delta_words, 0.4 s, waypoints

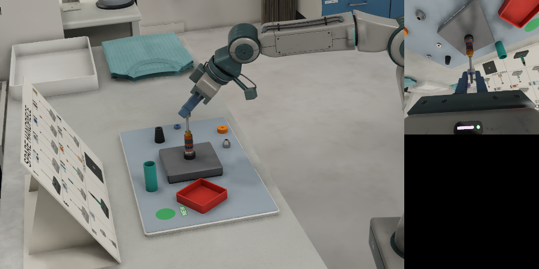R -73 684 1431, -62 77 16, -26 -1 -97, 18. Base. Camera 852, -2 47 88, 100 5 0

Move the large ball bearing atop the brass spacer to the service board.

R right 10 up 57 away 30 tipright 1 close 18 B500500500
